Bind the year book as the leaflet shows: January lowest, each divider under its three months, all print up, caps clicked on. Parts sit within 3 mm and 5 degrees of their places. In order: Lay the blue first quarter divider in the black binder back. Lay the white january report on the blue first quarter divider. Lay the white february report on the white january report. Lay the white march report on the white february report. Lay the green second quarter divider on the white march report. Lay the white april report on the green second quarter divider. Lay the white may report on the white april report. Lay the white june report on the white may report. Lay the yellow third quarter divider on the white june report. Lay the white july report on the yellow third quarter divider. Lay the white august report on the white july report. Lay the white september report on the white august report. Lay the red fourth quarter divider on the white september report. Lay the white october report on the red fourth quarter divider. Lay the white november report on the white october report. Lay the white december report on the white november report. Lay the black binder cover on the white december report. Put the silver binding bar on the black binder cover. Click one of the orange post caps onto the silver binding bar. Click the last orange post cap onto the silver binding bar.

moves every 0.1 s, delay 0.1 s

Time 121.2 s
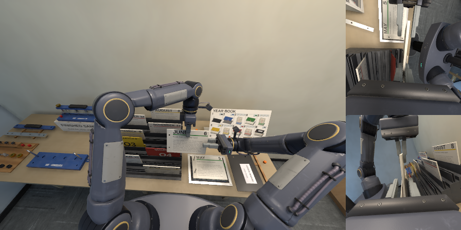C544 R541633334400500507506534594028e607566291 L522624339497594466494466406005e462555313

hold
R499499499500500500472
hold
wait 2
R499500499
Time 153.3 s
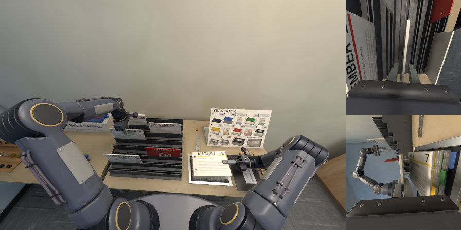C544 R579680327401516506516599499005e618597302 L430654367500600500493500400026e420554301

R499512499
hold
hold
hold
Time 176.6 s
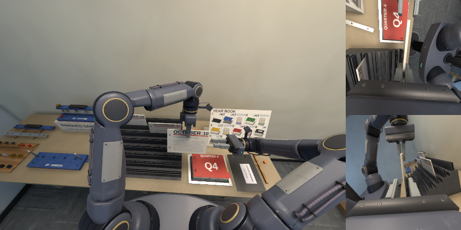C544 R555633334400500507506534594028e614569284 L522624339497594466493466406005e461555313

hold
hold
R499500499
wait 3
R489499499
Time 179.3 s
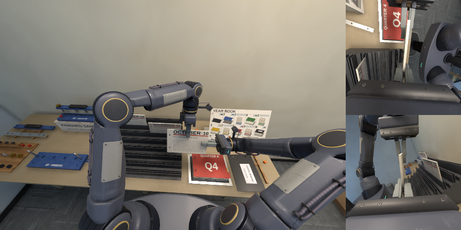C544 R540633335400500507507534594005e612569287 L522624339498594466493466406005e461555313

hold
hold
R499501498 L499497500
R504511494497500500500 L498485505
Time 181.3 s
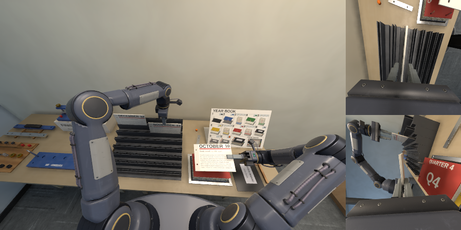C544 R578658327401513508514595528005e618581291 L491637374500600500493500400026e445556314

R500519502483501499500
R500520501488501500500
R499519500494501500500
R499512499
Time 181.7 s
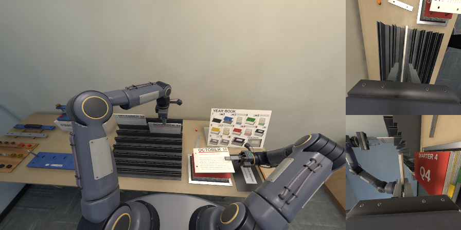C544 R579668328401515506516599501005e618588297 L491636374500600500493500400026e445556314

hold
hold
hold
hold
hold
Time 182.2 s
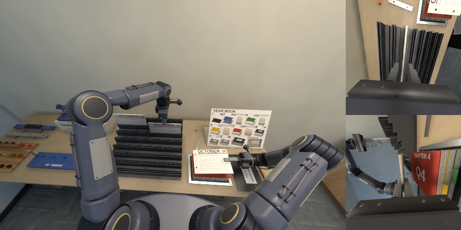C544 R579671328401516506516599499005e619590298 L491636374500600500493500400026e445556314

R499498500
hold
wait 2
R498503498 L499507499
R498508497 L499515499
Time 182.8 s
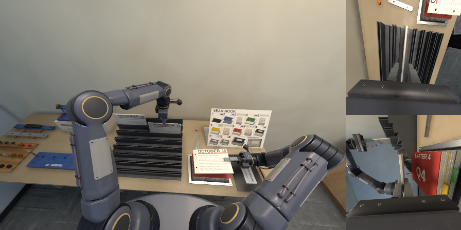C544 R579671328401516506516599499005e618590298 L491636374500600500493500400026e445556314

R499511498 L499518499
R499512498 L499518499
R499515499 L498517499
R499518499 L498515499
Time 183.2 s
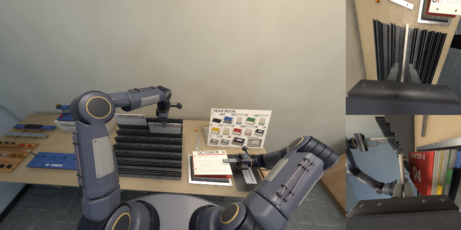C544 R579676327401516506516599499005e619594299 L491644374500600500493500400026e445558316

R499512499 L499509499
L499503499
R498499499
L498499499500500500474
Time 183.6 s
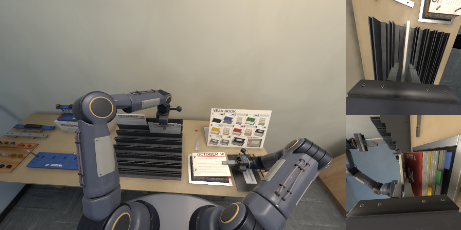C544 R579681327401516506516599499005e620599300 L491648374500600500493500400026e445559317

hold
hold
hold
hold
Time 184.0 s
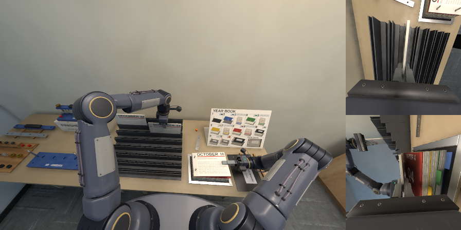C544 R579681327401516506516599499005e620599300 L491648374500600500493500400005e445559318

hold
R499499499500500500532
hold
hold
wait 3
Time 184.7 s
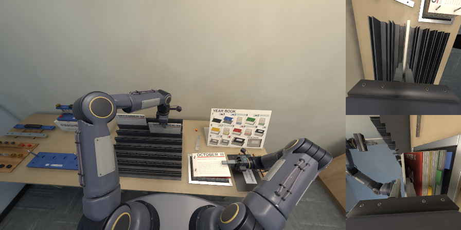C544 R579681327401516506516599499021e620599300 L491648374500600500493500400005e445559318

hold
hold
R501499499 L499497499
R515499498 L499484499
R528498497501499500491 L500468499
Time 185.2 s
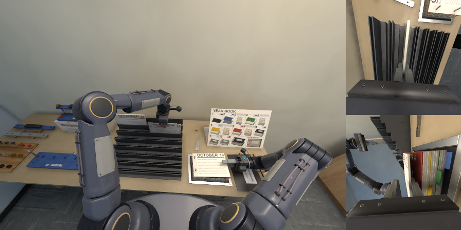C544 R579681327401516506516599499037e620599300 L491648374500600500493500400005e445559317

R530494498504499500500 L500456495502500500500
R523489499509500501500 L499450492503500500500
R505482501514499501500 L498449490504500499500
R489478503517499501500e501485492 L499450488504500499500
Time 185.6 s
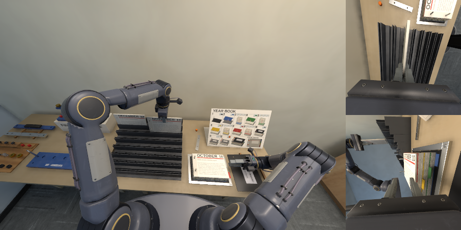C544 R591679327401515506515599506028e623601297 L491631373500600503493503400005e444553311

R481476504519499501500e500481491 L504453484
R481477502518499501500e499483492 L511463479499500500500
R481476503519498501500 L523482472493500501500
R482476503519498501500 L532503467488500501500
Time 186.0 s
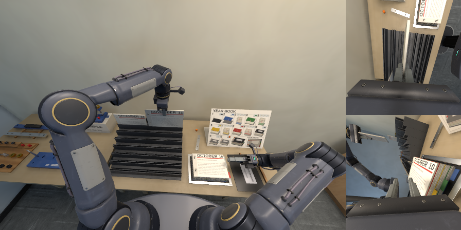C544 R586670328401512508514595529028e623593293 L492613367501600506493506400005e443547302

R482476503519499501500 L537515466485500501500
R482477502518499501500 L535518467485500501500
R481476502518499502500 L536519466485500500500
R481476503519499502500 L534519467486500500500
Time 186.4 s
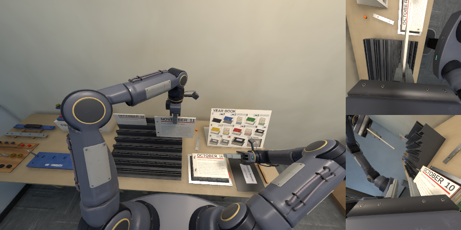C544 R577659330401508509512581558028e621585290 L508616352498599485493485401005e452550308

R481476503519499501500 L529517472488500501500
R482476502518498501500 L521512479491500500500
R481476502519498501500 L511506488495500500500
R481476502518499501500 L502501495498500500500
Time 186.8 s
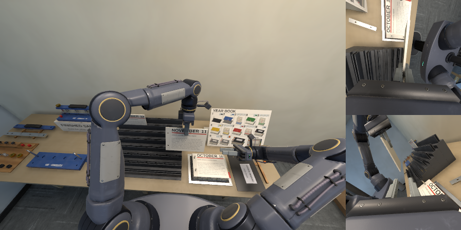C544 R569649332400504508509562578028e619579287 L521623340497595468494467406005e460555313

R480475502518499501500
R478474502518499501500
R477475502511499501500
R478479501504500501500
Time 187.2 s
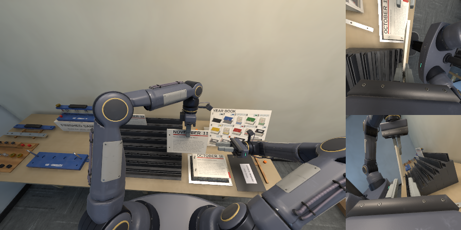C544 R561638333400501507507538592028e617573284 L522624339497594466494466406005e461555314

R485487500
hold
hold
hold
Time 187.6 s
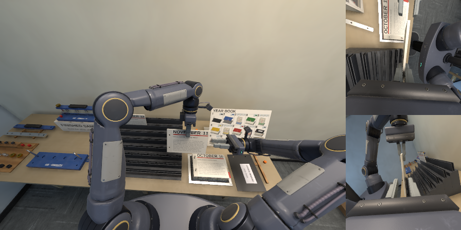C544 R555633334400500507507535594028e614569284 L522624339497594466494466406005e461555314

hold
hold
R489499499
R479499499
R474499500
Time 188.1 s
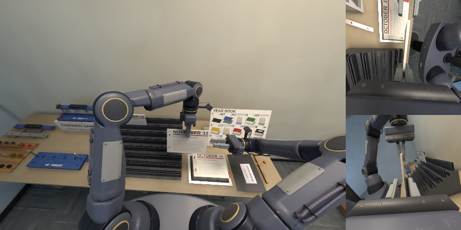C544 R553633334400500507507535594028e614569284 L522624339497594466494466406005e461555314

R474499500
R475499500
R479499500e500503505
R486500499
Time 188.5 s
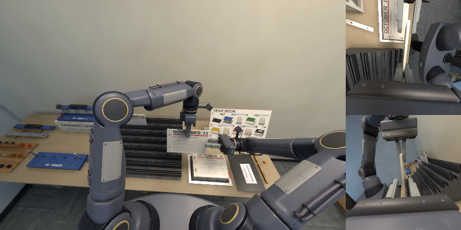C544 R543633334400500507506535594028e612569286 L522624339497594466494466406005e461555314

R495500499
R499499499
R499499499501500500472
R499499499
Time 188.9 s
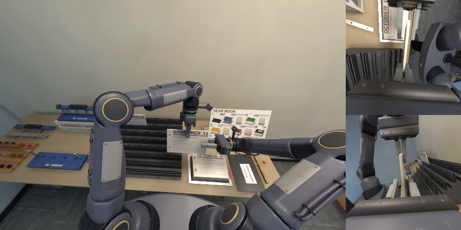C544 R540633334400500507507535594028e613570287 L522624339497594466494466406005e461555314

hold
hold
hold
hold
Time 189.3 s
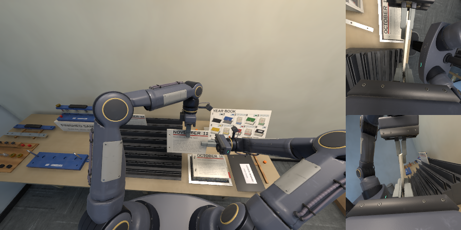C544 R540633335400500507507534594005e613570287 L522624339497594466494466406005e461555314

L499500499500500500521
hold
hold
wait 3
R500501498499500500500 L498497500
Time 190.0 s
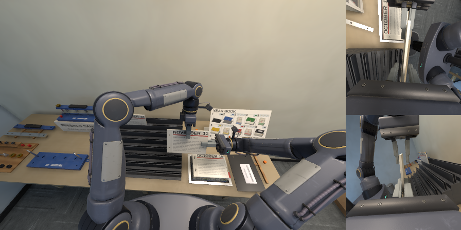C544 R540633334400500507507534594005e613570287 L522624339497594466494466406026e461555314

R505511494497500500500 L498484505
R511520491493500500500 L494473511501500499500
R521520490488501500500 L480478517503500499500
R529514492484501499500 L463490522504500500500
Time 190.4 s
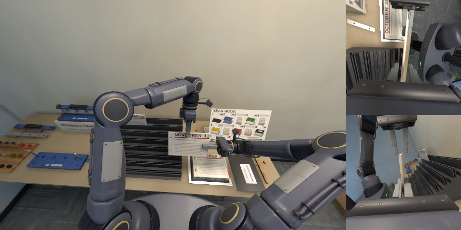C544 R542638333400500507507539592005e614572288 L522618342498594466493466406026e461555313

R533512493482501499500 L453498523505500500500
R533511493481501499500 L451502523505500500500
R532511493481501499500 L453503522505500500500
R533511494481501499500 L453503523505500500500
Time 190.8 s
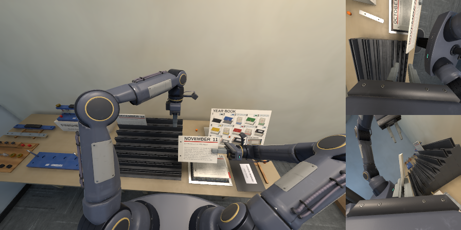C544 R555643330400503508508559580005e616573286 L506616351498596472493472404026e451553311

R532511495482501499500 L453503522505500500500
R530511495482502499500 L451503523506500500500
R524512496481502499500 L452503523506500500500
R519514497481501499500 L452503523505500499500
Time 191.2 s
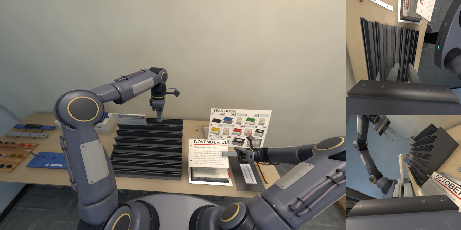C544 R569649327401507509511579560005e618576286 L486618361498598479493479402026e441552309

R514516498481501499500 L452503523505500500500
R510517499482501499500 L452503522506500500500
R506519500482501499500 L451503523506500500500
R502519501482501499500 L453503523505500500500
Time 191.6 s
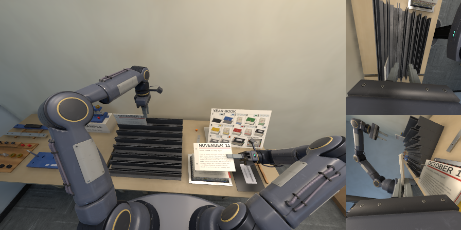C544 R578657326401512508514594531005e619580290 L463619373499599488493488401026e434553308

R500519501482502499500 L453503523505500500500
R500518501483502499500 L453504522506500500500
R500519500488501499500 L455509520506500500500
R499520500494500500500 L460515518505500500500
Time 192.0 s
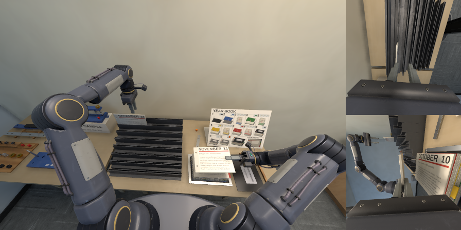C544 R579665327401515507515599505005e619586295 L443621384500600496493496400026e428556309

R499513500498500500500 L476521511
L492524503
L499516499
hold
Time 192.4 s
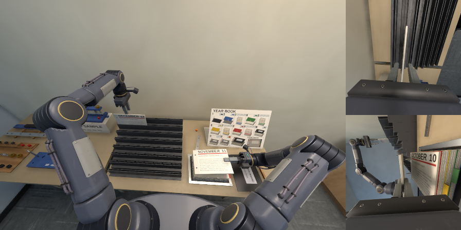C544 R579671327401516506516599499005e619590297 L432630389500600500493500400026e424560312

hold
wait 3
L500499498
hold
hold
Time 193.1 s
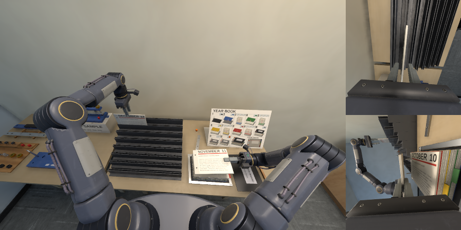C544 R579671328401516506516599499005e619590297 L432631389500600500493500400026e424560312

hold
R500503499 L500507499
R500508499 L500515499
R499511499 L499518499
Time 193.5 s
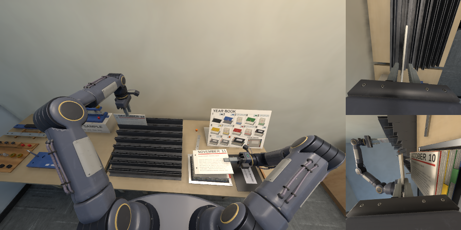C544 R579672328401516506516599499005e619591297 L432633389500600500493500400026e424561312

R499511499 L499518499
R500513499 L499517499
R500515499 L500515498
R499510499 L500509499
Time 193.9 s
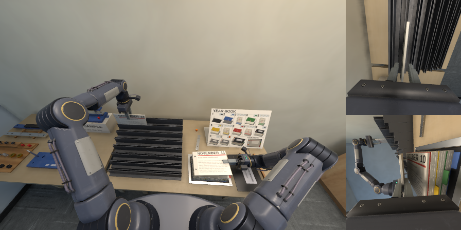C544 R579678328401516506516599499005e620596299 L432641389500600500493500400026e423562314

R499503499
hold
L499499499500500500474
hold
L500500499
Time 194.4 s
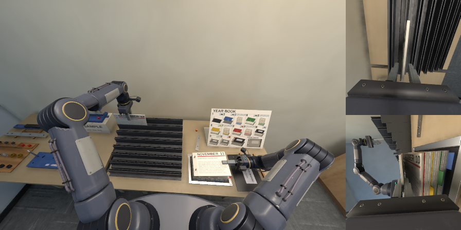C544 R579680328401516506516599499005e621598299 L432643389500600500493500400026e423563314

hold
hold
hold
R499499499500500500532
hold
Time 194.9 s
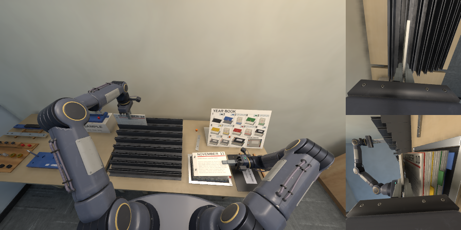C544 R579680328401516506516599499005e621598299 L432643389500600500493500400005e423563314

hold
hold
hold
R500499499
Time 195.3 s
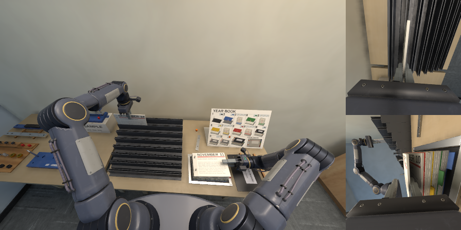C544 R579680327401516506516599499037e621598299 L432643389500600500493500400005e423563314

R503499499 L499496498
R516499498 L499483498
R528498497501500500491e508508492 L500467498501500500500
R531494498504500501500 L500454495503500499500
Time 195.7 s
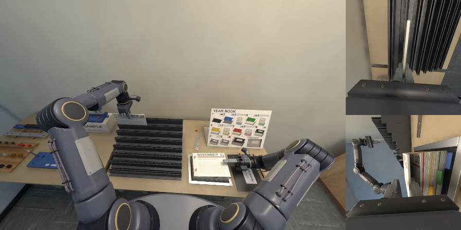C544 R582680327401516506516599499037e621599299 L432640389500600500493500400005e423562313

R523489499509499501500 L500449490505500499500
R505483501514499501500 L498447487507500500500
R489479502517499501500 L499447486508500500500
R482478502518499501500 L502451484507500499500
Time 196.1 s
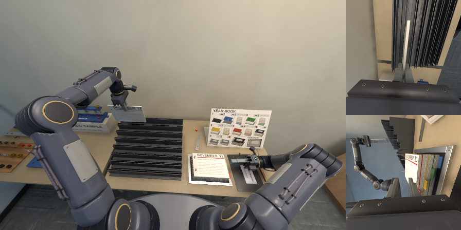C544 R591675327401514507515598512028e624599294 L432619386500600507493507400005e423554304

R482477503519499501500 L508455483506500499500
R482477503519498501500 L523470479501500500500
R482477503518498501500 L538490477496500500500
R482478503518499501500 L545504478493500500500
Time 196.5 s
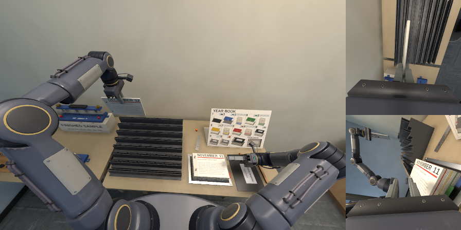C544 R584667329401511508514592536028e623591292 L435601380501599515493515401005e425547293

R482477502519499501500 L547510477492500500500e508500506
R483477502519499502500 L547512477492500501500e508501509
R482477503519499502500 L548512477492500500500
R482478502518499501500 L547512478492500500500
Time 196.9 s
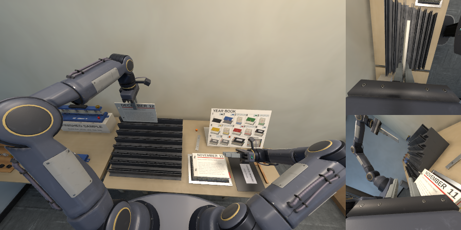C544 R576657330401508509511579561028e621584289 L455604370500600505493505400005e428546294

R481477502518498501500 L547513478492500500500
R482477502518498501500 L546512478492500500500
R482476502518499501500 L546513478492500500500
R480475502519499501500 L548513477492500500500
